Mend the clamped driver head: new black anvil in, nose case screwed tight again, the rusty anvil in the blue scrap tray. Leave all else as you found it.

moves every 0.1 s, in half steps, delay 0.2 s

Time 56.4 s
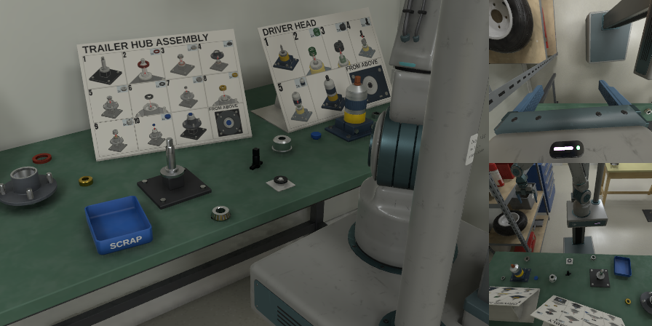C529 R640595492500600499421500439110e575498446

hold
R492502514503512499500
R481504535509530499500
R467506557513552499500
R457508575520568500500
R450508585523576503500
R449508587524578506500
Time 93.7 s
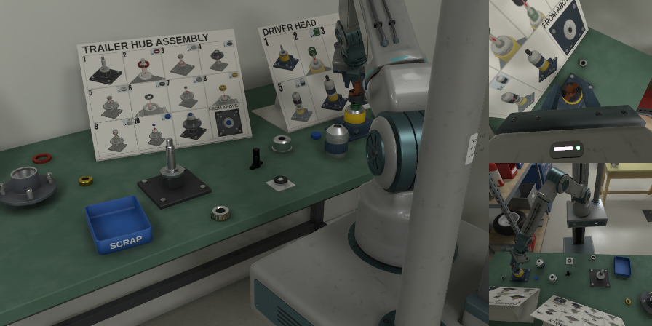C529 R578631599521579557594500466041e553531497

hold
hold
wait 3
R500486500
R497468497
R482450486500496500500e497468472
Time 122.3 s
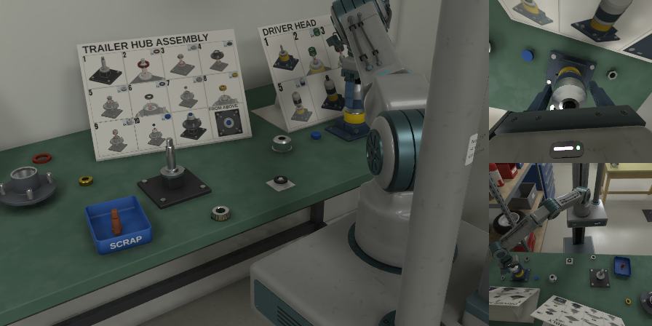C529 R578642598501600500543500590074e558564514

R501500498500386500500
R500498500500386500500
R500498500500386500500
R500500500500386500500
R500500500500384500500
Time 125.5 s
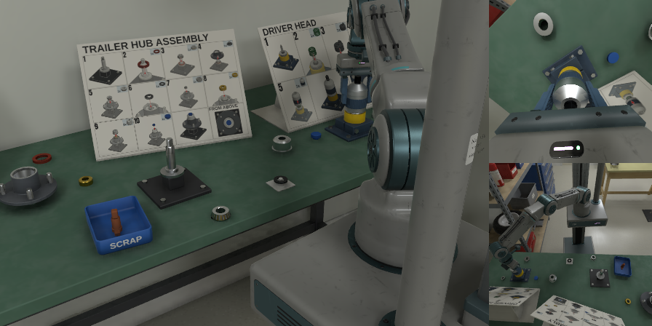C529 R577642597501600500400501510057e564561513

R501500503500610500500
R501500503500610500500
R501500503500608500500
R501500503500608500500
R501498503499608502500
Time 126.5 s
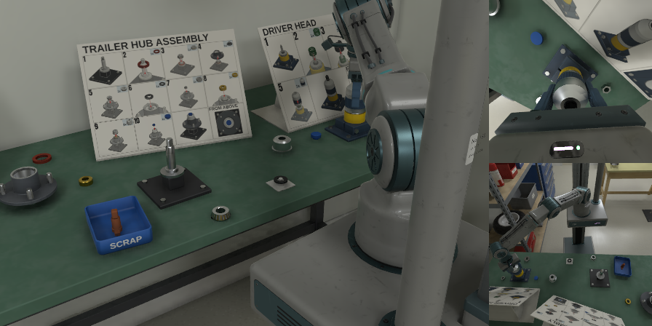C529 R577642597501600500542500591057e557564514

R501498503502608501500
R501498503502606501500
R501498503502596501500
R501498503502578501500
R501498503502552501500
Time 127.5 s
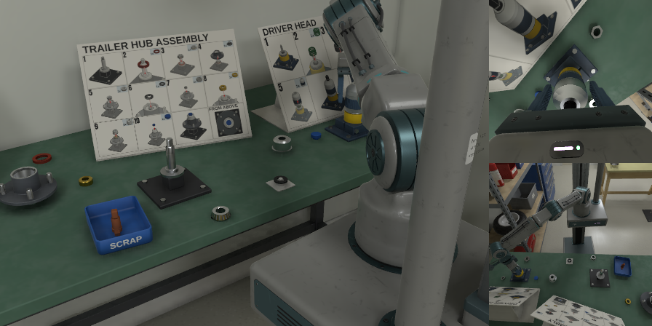C529 R578642598501600500599499485074e554566514

hold
R500500500500472500500
R500500500500442500500
R500500500500416500500
R500500500500398500500
R500498500500388500500
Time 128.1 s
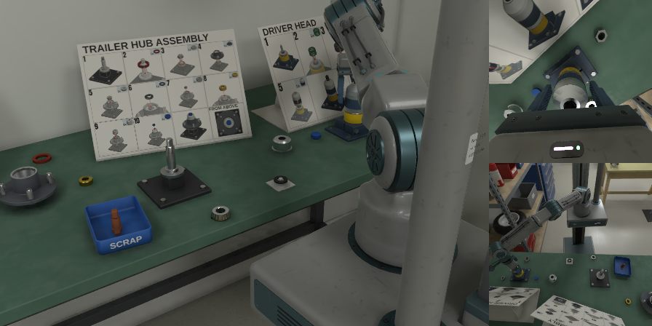C529 R577642598501600500598499521074e555565514

R500498500500386500500
R500500500500386500500
R500500500500386500500e507498499
R500500500500386500500
R501500498500386500500
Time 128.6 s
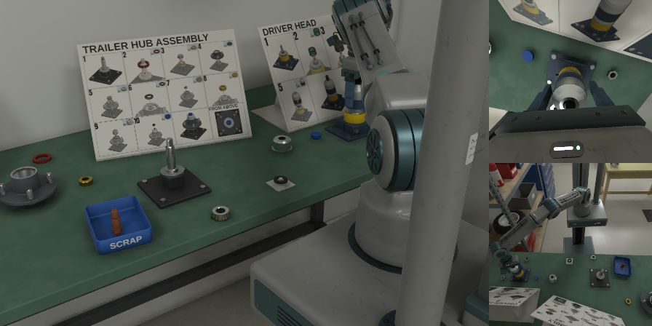C529 R577642598501600500534500594074e558564514

R501500498500386500500
R500500500500384500500
R499500502500384500500
R500500500500386500500
R501498498500386500500
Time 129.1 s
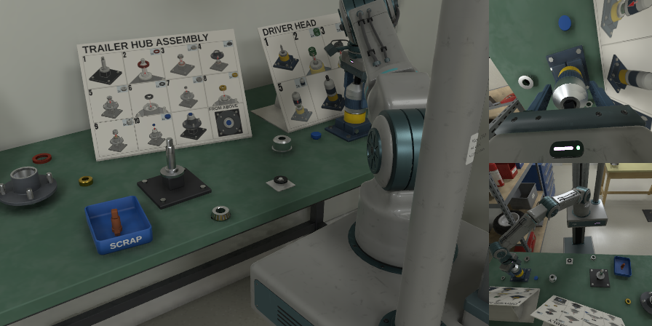C529 R577642598501600500436501577074e562563514

R500498500502386501500
R500500500500386500500
R500502500501386498500
R500502500501386498500
R501500498500388500500
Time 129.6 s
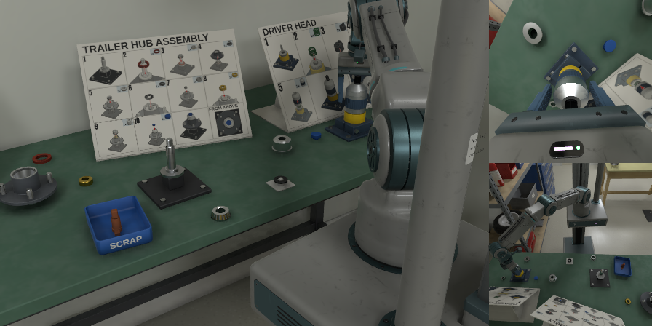C529 R577642598501600500400501495074e565561513

R500498500500396500500
R500498500500412500500
R500500500500438500500
R500500500500464500460
R500500500500482500460
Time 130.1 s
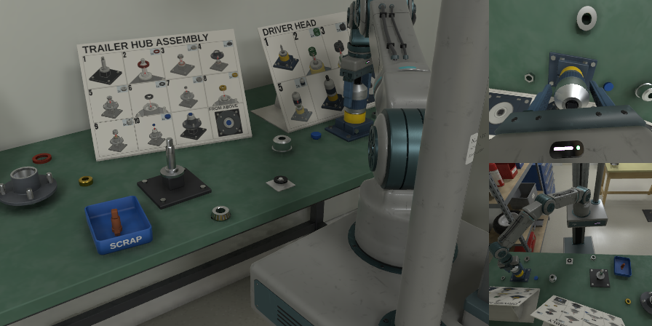C529 R577642598501600500445500417074e569561513

R500500500500492500460
R502500501501498498490
R501500503501502498490
R501500503500502500490
hold
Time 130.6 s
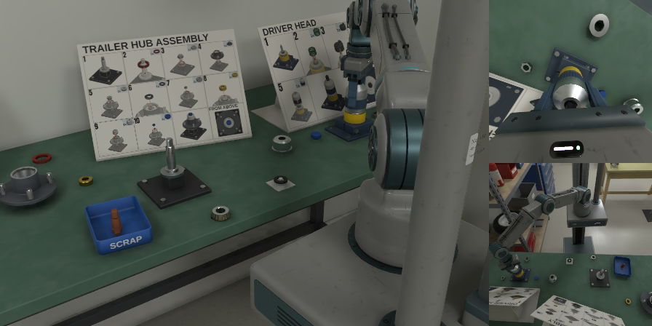C529 R577643597501600499452500412057e569561513

hold
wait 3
R501500503500526500500
R501500503500552500500
R501500503500580500500
R501500503500598500500
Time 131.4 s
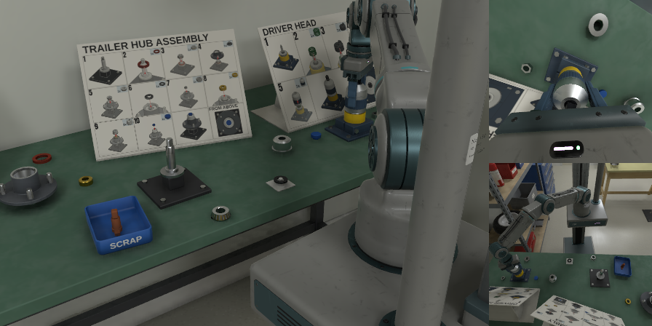C529 R577643597501600499438500422057e568561513

R501500503500606500500
R501500503500608500500
R501500503500608500500
R501500503500608500500
R501500503500608500500
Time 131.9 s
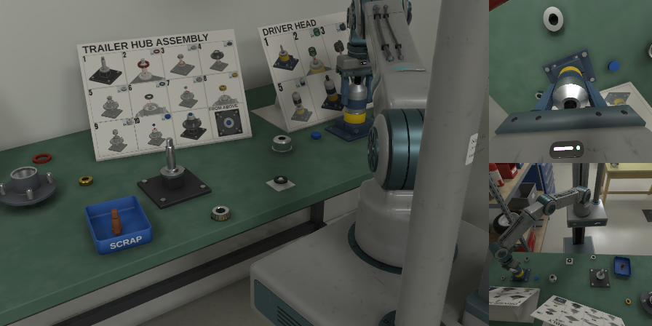C529 R577643597501600500400501501057e565561513

R501500503500608500500
R501498503500608500500
R501498503500608500500
R501498503500608500500
R501498503500608500500
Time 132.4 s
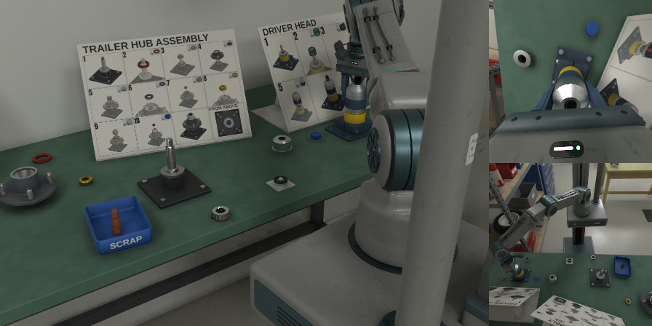C529 R577643597501600500435501576057e561562514

R501498503500610500500
R501498503500610500500
R501498503500608500500
R501498503500608500500
R501498503500608500500
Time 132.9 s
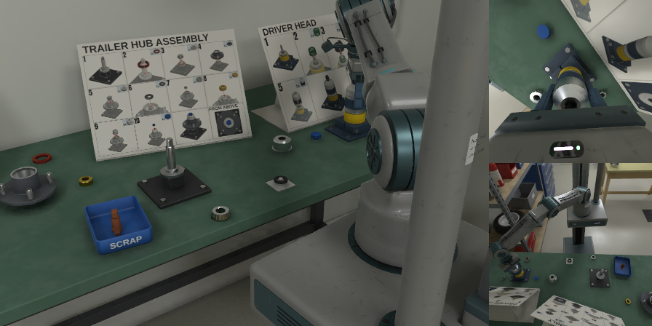C529 R577643597501600500525500597057e558563514

R501498503500608500500
R501498503502608501500
R501498503502606501500e485510504
R501498503502594501500
R500498504502578501500
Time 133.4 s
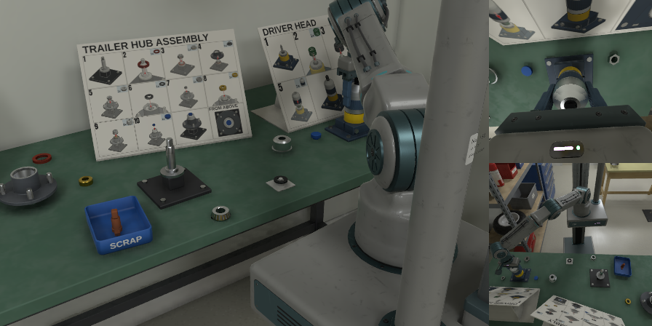C529 R577643597501600500596499528057e555565514

R500498504502554501500
R500498504502532501517
hold
hold
R500498500500502500500
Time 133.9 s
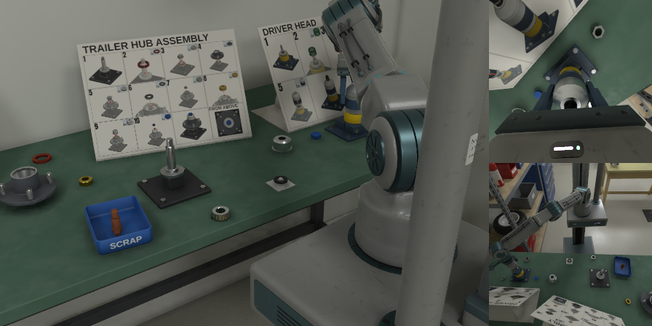C529 R577643598501600500599499486074e554566514

hold
hold
hold
R500500500500474500500
R500500500500446500500
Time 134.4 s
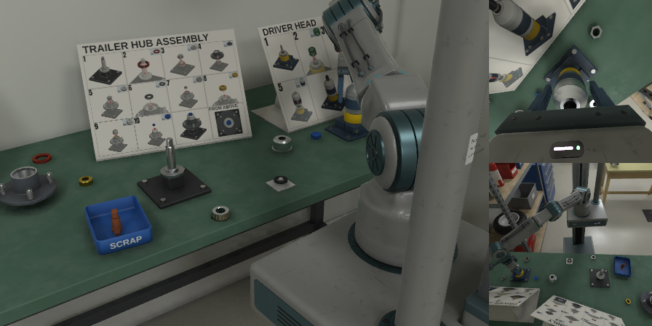C529 R578642598501600500599499485074e554566514

R501500498500418500500
R501500498500402500500
R500500500500392500500
R500500500500390500500
R500500500500390500500
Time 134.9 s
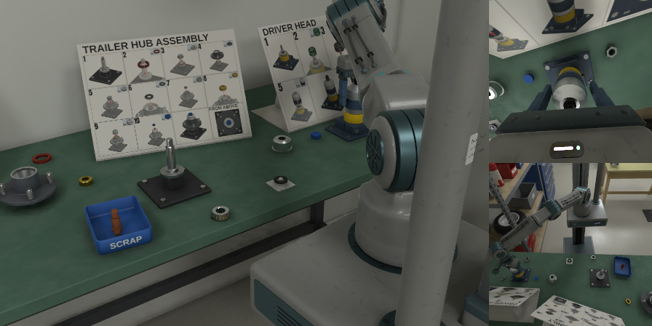C529 R578643598501600500584499555074e556565514

R500500500500392500500
R500500500500392500500
R498500499500390500500
R501500498500390500500
R500500500500390500500
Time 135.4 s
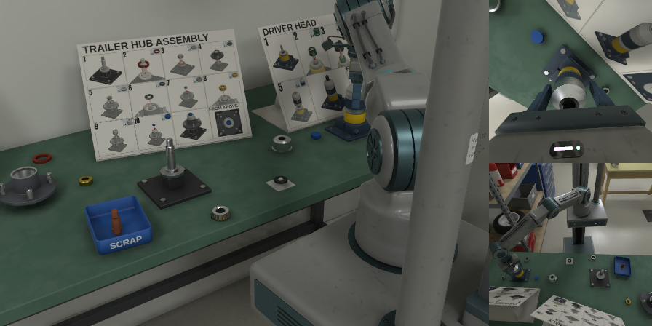C529 R577643598501600500490500600074e559563514

R500498500500390500500
R500498500500390500500
R501500498500392500500
R500500500500392500500
R500500500500390500500
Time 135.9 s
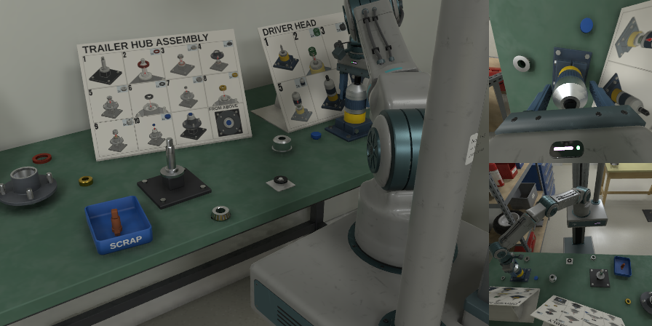C529 R577643598501600500412501547074e563562514

R500500500500390500500
R500500500501390498500
R500500500501392498500
R498500499500392500500
R500500500500392500500
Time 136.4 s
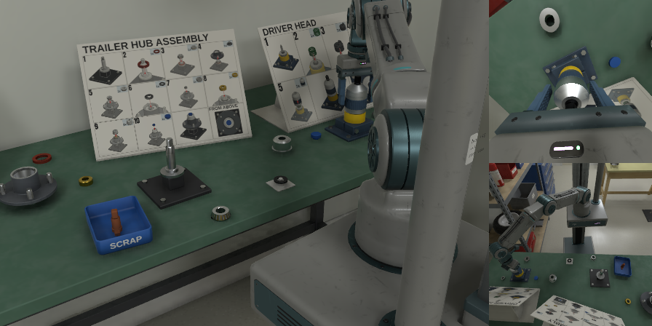C529 R577643598501600500408501461074e567561513

R503500499500400500500
R500500500500414500500
R500500500500442500500
R500500500500466500460
R498500499500484500460
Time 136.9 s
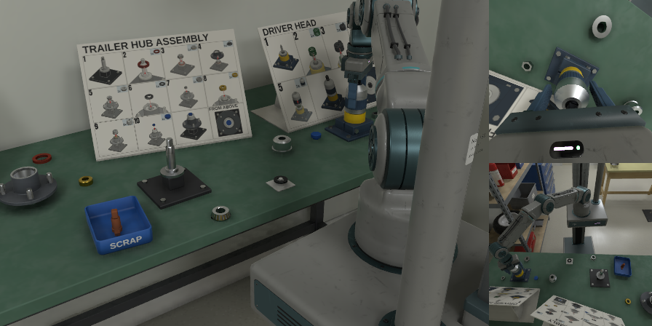C529 R578643598501600500466500406073e570561513

R500500500500492500460
R501500503501498498490
R501500503501500498490
R501500503502502501490
hold
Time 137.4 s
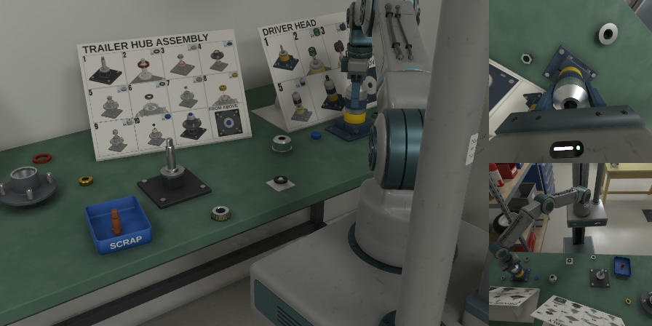C529 R577643597501600499471500404057e570561513

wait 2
R501500503500526500500
R501500503500554500500
R501500503500582500500
R501500503500600500500
R501500503500610500500
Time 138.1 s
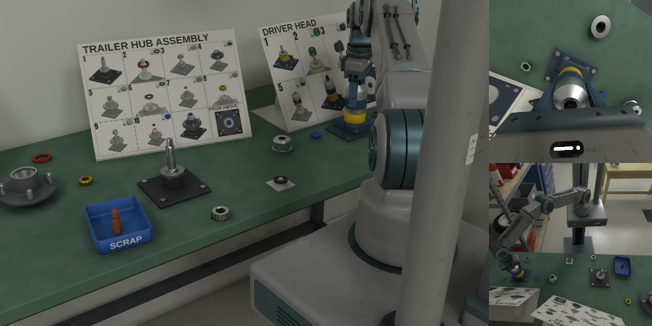C529 R577643597501600499442500419057e569561513

R501500503500612500500
R501500503500612500500
R501498503500612500500
R501498503500612500500
R501498503500612500500e478506501
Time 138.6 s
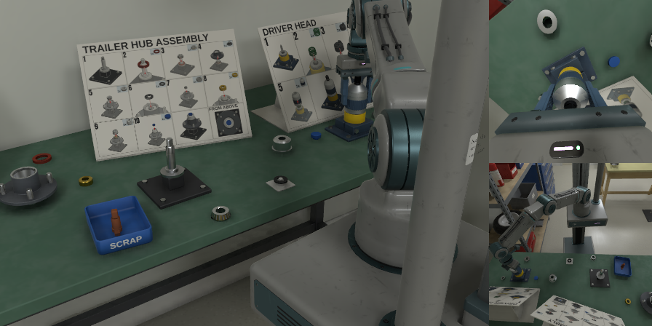C529 R577643597501600500401501512057e565561513

R501498503500612500500
R501498503500612500500
R501498503500612500500
R501498503500612500500
R501498503500612500500
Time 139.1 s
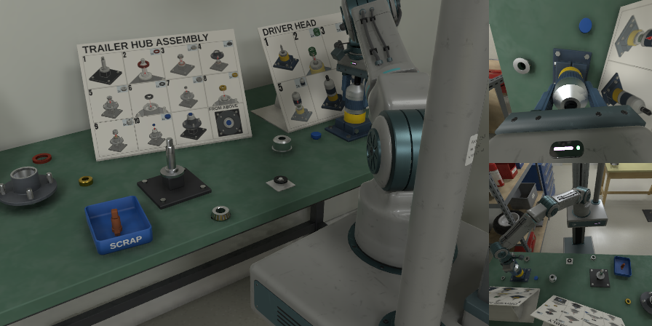C529 R577643597501600500447501585057e560562514

R501498503500610500500
R501498503500610500500
R501498503500612500500
R501498503500612500500
R501498503499610502500
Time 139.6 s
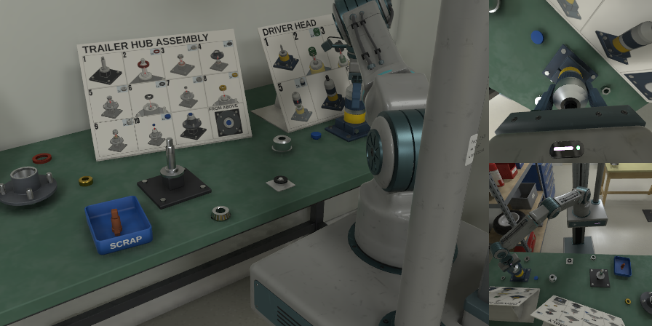C529 R577643597501600500549500587057e557564514

R501498503499602502500
R501498503502590501500
R501498503502574501500
R501498503502562501500
R501498503502548501500
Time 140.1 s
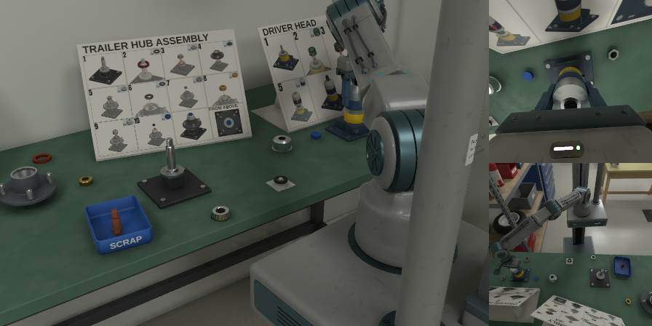C529 R577643597501600500596499528057e555565514

R502498501500540500500
R502498501500528500500
hold
hold
R501498498500504500533
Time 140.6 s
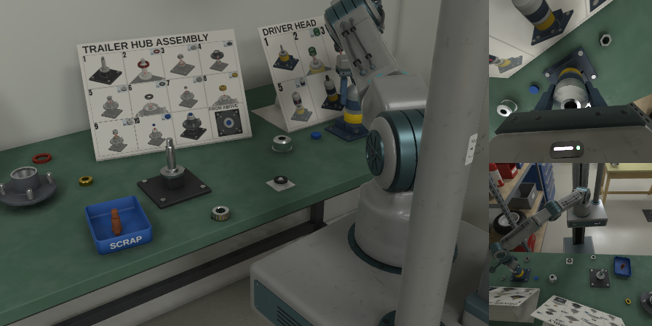C529 R577643598501600500600499508057e555566514

hold
hold
hold
R500496500
R500474500
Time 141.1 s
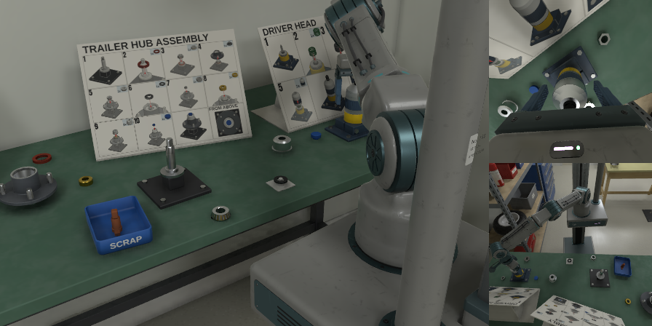C529 R577643598501600500600499507090e554566514

R501448498
R499420493
R499408487502500501500
R498416480515492500500
R497434472528484497500e444384439
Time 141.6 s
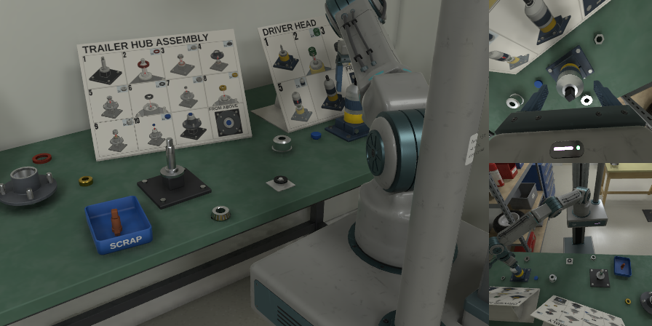C529 R577628596501600501600499507090e554558512

R494446463535480493500
R495450456539478491500
R497452451542478490500
R496454448540478489500
R498456454538480488500
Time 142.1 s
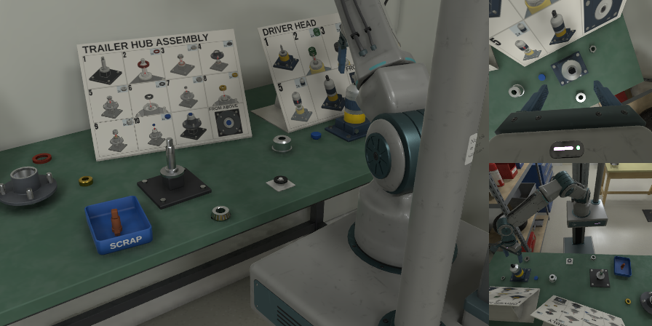C529 R576612586504593535596487524090e543527492

R498462460533482488500
R498470469526486490500
R499478478517492492500
R500490489508496497500
hold
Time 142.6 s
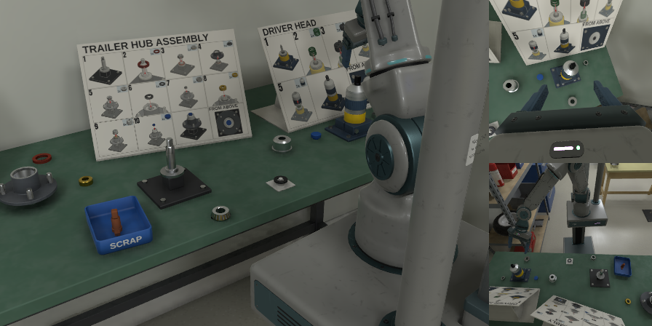C529 R575604577505582557591472531090e548510473

hold
hold
hold
hold
hold
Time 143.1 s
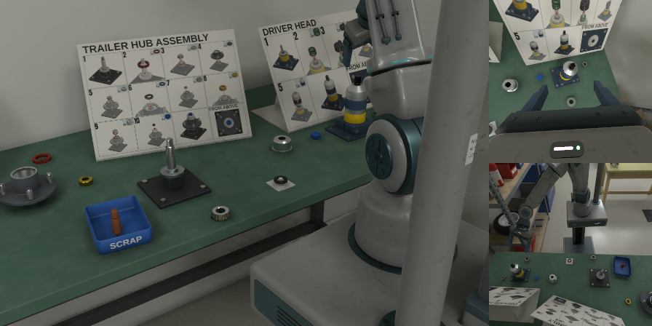C529 R575604577505582557591472532090e549509472

hold
hold
hold
hold
hold
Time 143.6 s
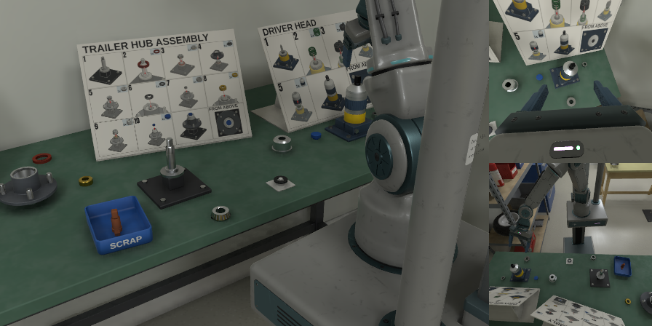C529 R575604577505582557591472532090e549509472

hold
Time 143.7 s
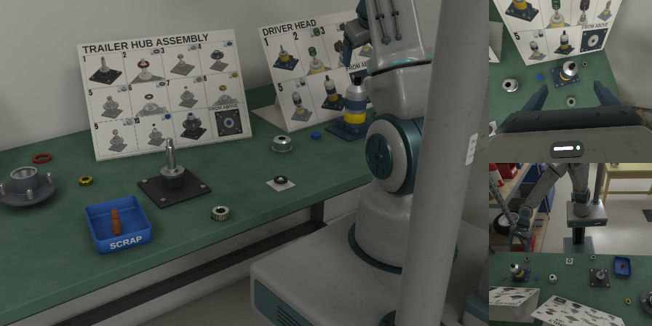C529 R575604577505582557591472532090e549509472

hold
hold
hold
hold
hold
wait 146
done
